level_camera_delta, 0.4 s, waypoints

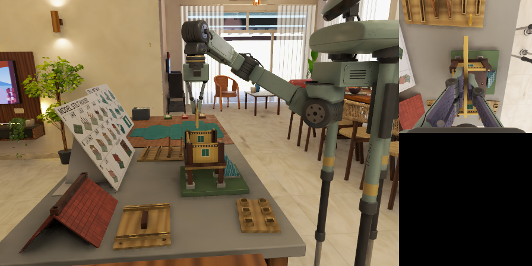R -13 154 967, -1 100 1, 100 1 6, 5. Base. Camera 384, 0 24 97, 100 2 0

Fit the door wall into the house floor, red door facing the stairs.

R566513422500498499495 B500500500
